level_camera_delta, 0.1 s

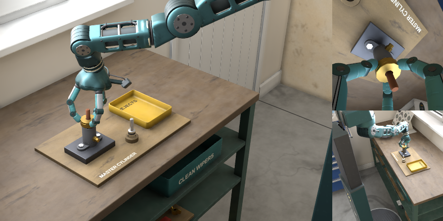R -197 863 1304, -14 96 -26, -47 -29 -83, 38, tips 0 -28 151, 24 14 151, -23 14 151. Base. Camera 979, 1 54 84, 100 -2 0

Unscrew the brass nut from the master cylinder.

R500498499501440501485t500522490i474485484m526485485
